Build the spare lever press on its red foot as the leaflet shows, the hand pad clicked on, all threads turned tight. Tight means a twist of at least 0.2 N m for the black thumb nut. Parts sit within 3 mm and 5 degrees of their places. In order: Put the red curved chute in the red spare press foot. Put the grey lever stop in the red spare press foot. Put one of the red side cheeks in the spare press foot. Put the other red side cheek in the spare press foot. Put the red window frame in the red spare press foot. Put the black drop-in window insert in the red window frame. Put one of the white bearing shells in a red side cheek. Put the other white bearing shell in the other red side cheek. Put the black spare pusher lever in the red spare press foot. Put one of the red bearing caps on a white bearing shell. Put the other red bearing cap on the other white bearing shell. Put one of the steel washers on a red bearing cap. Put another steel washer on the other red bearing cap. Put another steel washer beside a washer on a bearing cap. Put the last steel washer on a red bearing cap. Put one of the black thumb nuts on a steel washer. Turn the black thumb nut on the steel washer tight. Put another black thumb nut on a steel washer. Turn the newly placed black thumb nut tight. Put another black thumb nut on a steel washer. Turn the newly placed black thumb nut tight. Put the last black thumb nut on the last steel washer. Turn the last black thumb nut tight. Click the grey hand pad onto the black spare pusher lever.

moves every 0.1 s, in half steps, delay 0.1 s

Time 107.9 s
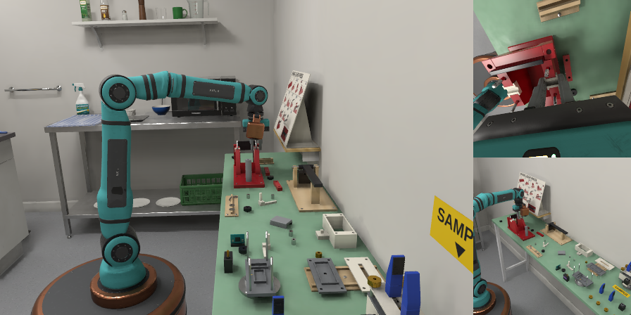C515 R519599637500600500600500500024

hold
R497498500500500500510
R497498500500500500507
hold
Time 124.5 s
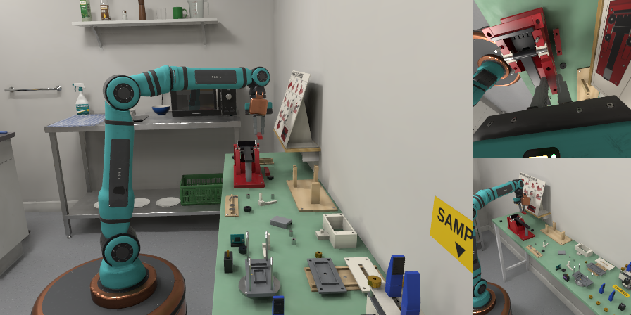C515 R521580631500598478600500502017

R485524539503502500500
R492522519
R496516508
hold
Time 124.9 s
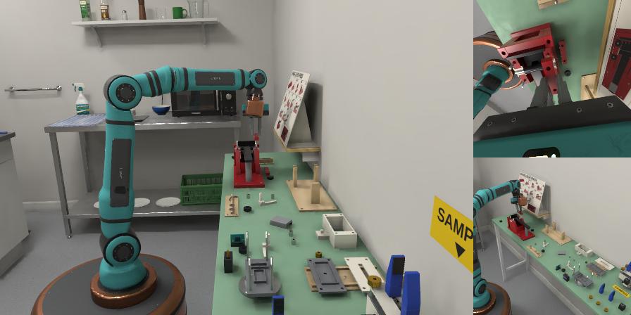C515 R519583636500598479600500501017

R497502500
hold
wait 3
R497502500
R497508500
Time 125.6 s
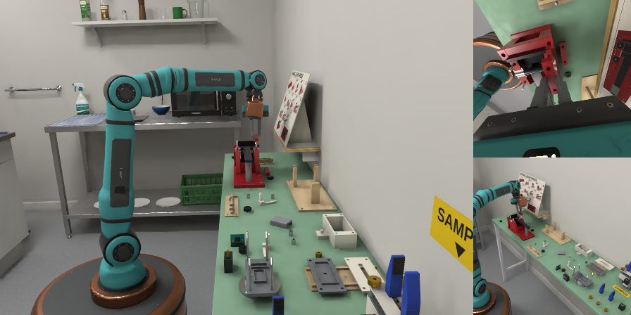C515 R519584637500598480600500501017

R497514500
R497516500
R496520498
R498522497
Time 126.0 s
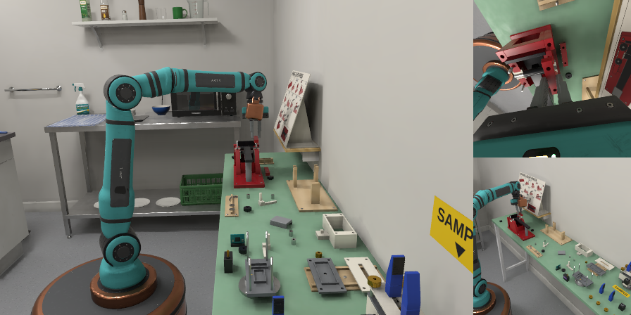C515 R519586637500598479600500501017

R498528497
R499530498
R497526500
R497520500
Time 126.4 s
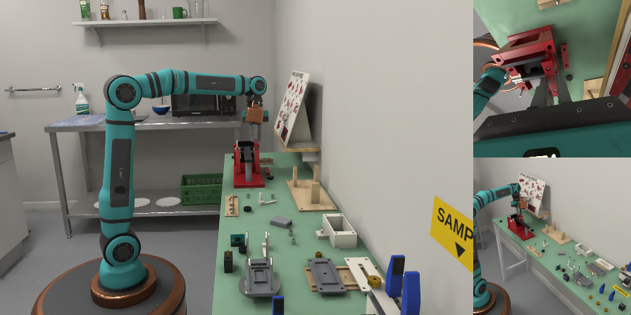C515 R519591637500598480600500501017

hold
R499504498
hold
hold
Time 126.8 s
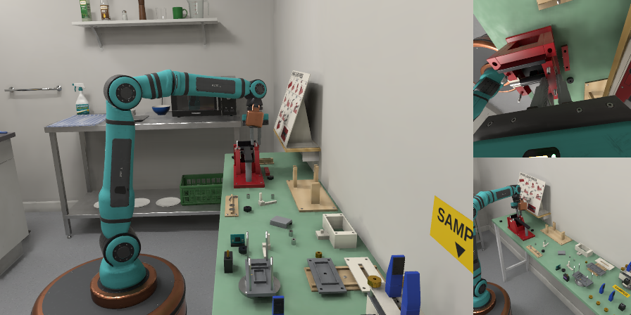C515 R519593637500598480600500501017

hold
R496498498499500498510
R496498498499500498508
hold
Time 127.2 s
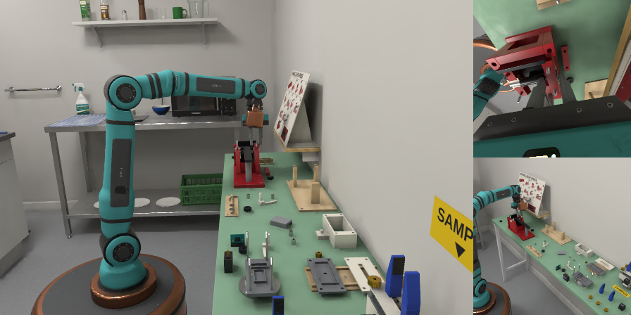C515 R519594637500598479600500501027

R499498498500500500500
R499498498
hold
hold
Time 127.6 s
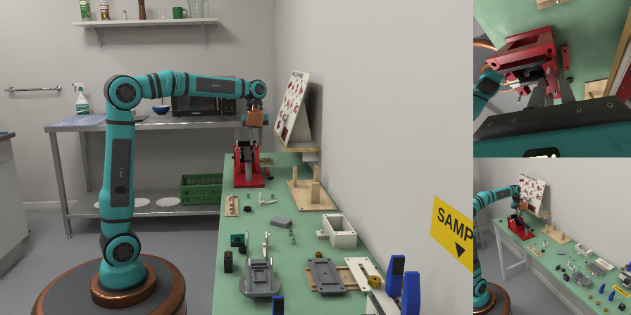C515 R519594637500598479600500501025

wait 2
R497494500
R497490500
R499480498
R499466496503500500500
R502446493507500500500
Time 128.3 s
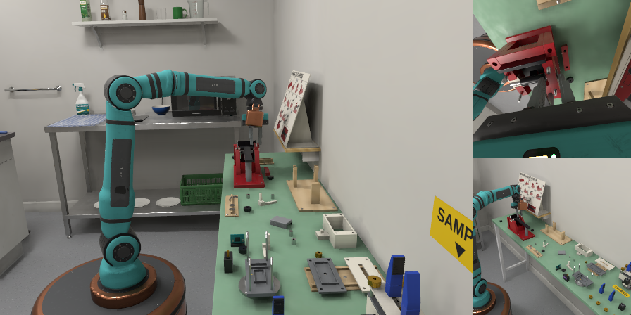C515 R519593637500598479600500501025

R507428487516500501500
R519422473533500500500
R531428459548500501500
R540460447563500500500
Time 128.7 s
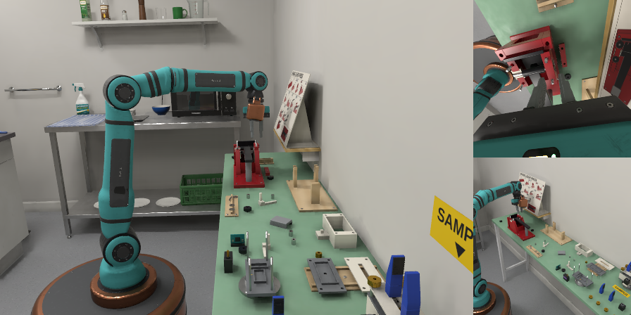C515 R520584635500599486600500501025

R545500443567500499500
R541552448563500500500
R533592457552500498500
R521622471536502498500
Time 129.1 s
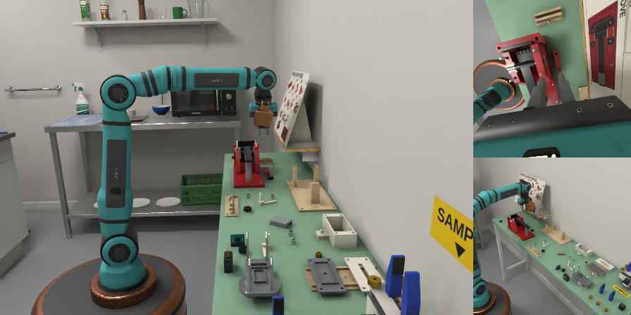C515 R528583627499597523600501501025

R511636482522502499500
R503632490
R501618494
R498590497
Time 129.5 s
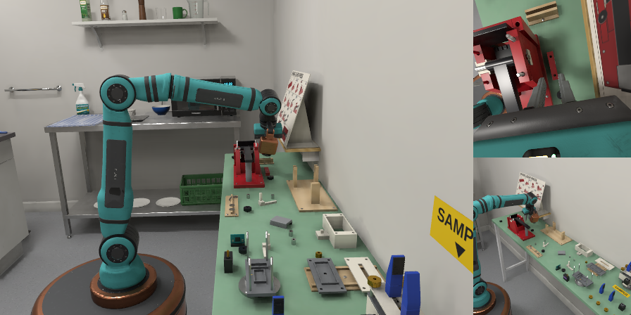C515 R530602624499593536600500501025

R497564500
R497538500
R499522498
hold
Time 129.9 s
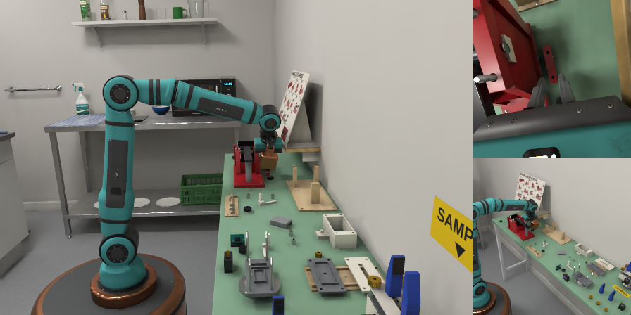C515 R530615624499593536600500501025

hold
hold
hold
R497502500
R497510500
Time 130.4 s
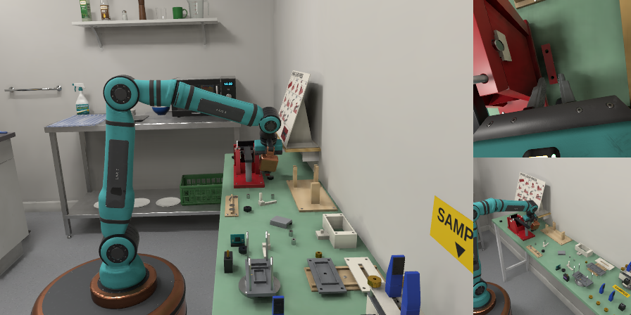C515 R530616624500593536600500501025

R500520500
R500528500
R500528500
R499522498
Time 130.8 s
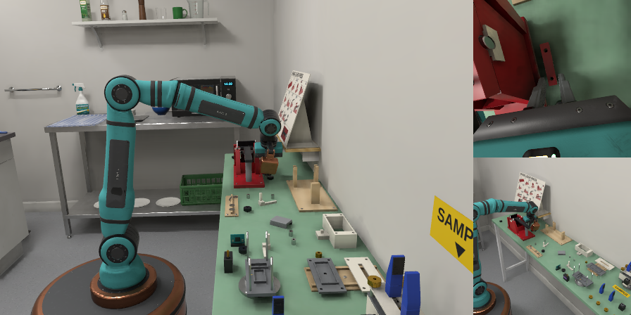C515 R531619624500593536600500501025

hold
R499504498
hold
hold
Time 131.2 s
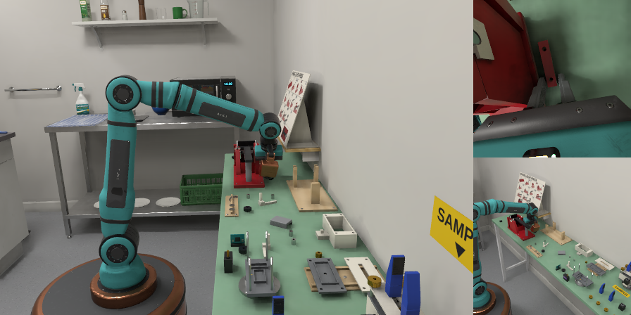C515 R531622624499593536600500501025

hold
R497498500500500500475
hold
hold
hold
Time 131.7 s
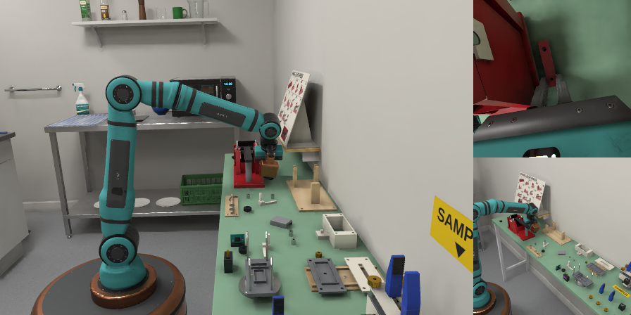C515 R530622624499593536600500501017

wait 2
R499496498
R499492498
R499482498
R497468500
R497444500
R496422498
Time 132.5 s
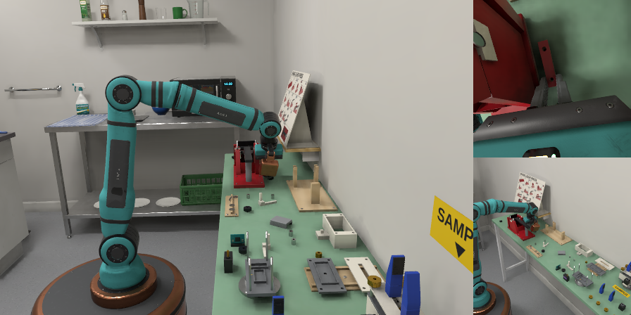C515 R531620624499593536600500501017

R496396498
R496374498
R493356500
R484348502
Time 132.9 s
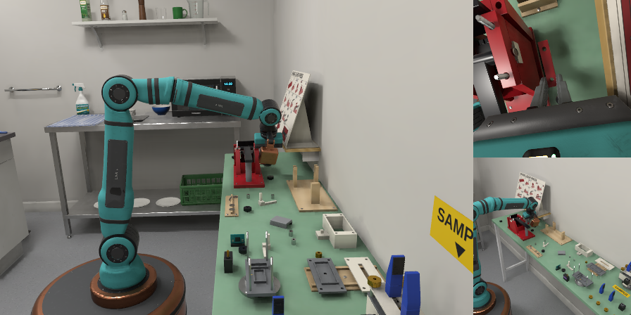C515 R530603624500594535600500500017

R464352505
R442366509
R413394514
R389424516
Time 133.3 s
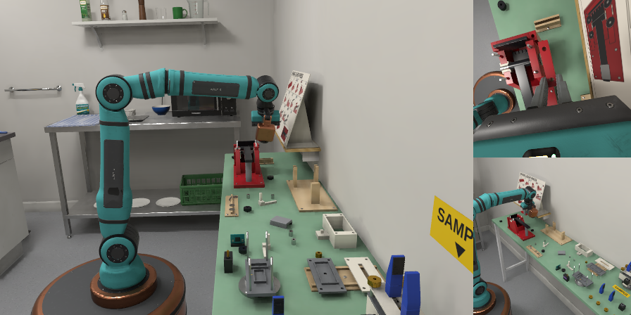C515 R526584625500594535600500500017

R377464521
R377498521
R399530516
R423548511
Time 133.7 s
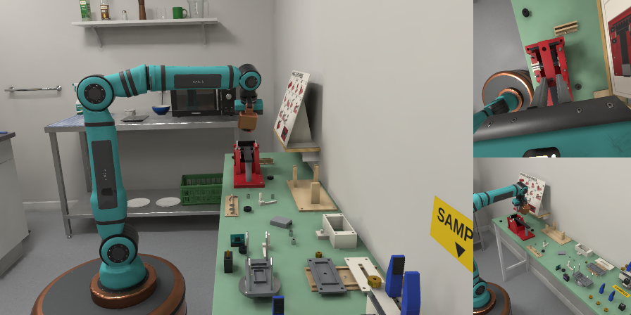C515 R509575628500594535600500500017

R454550505
R474544502
R487530500
R493518500
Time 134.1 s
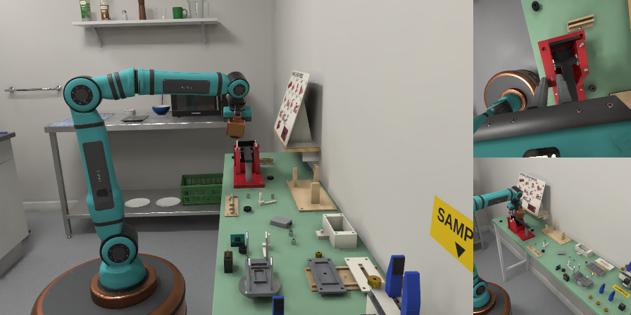C515 R499583629499593536600500501017

hold
R497502500
hold
hold
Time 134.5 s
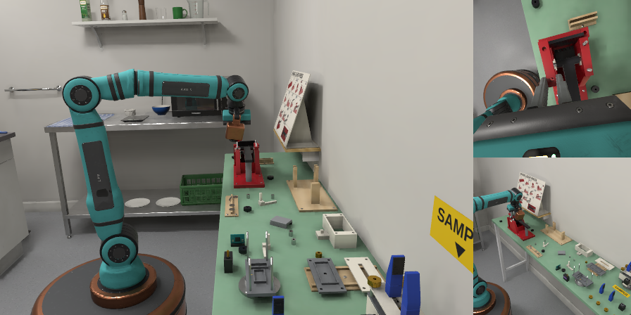C515 R499585629499593536600501501017

hold
R499502498502502499500
R499508498500504500500
R499514498
R496516498
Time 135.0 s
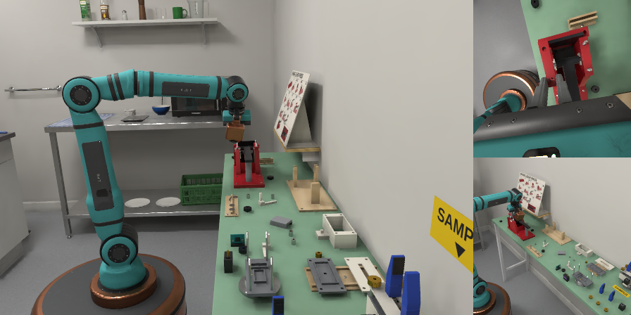C515 R499586629500593536600500500017

R496520498
R496522498
R499528498
R499530498
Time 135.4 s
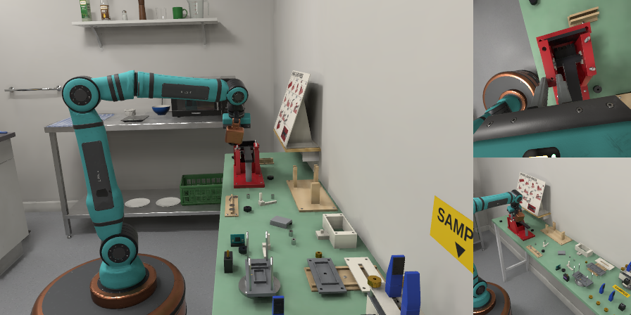C515 R499589629500593536600501499017

R499528498
R497522500
hold
hold
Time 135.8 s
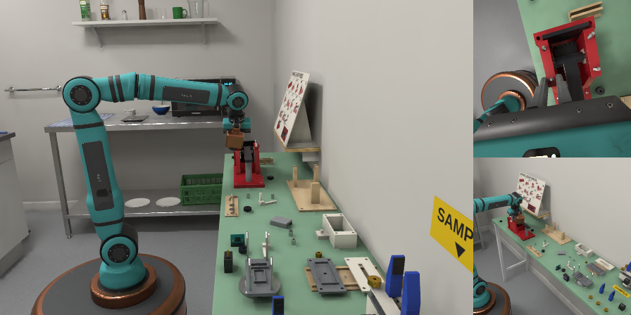C515 R499594629500593536600501499017

hold
hold
R499500498500500500510
R499500498500500500508
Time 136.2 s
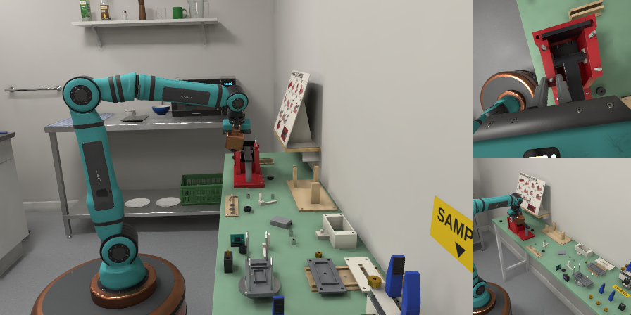C515 R499595629500593535600501499017

hold
R497498500
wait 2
R497494500
R499490498
R498482494
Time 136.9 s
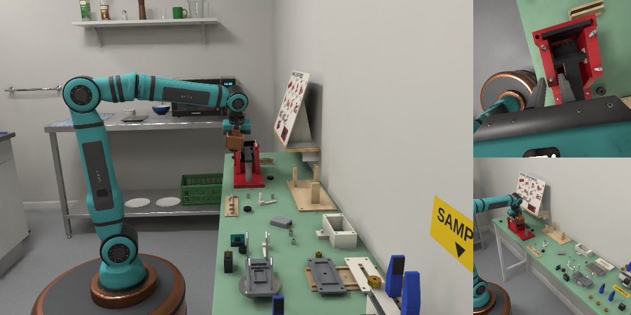C515 R499595629500594535600501499025

R498472487
R496460468497500500500
R495454444494500499500
R493462408490500500500
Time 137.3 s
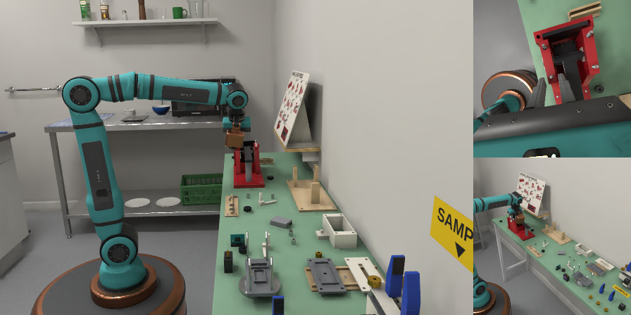C515 R499591627500594535600501499025

R489476377487500500500
R489494350482500499500
R486506333480498500500
R487516324479498499500
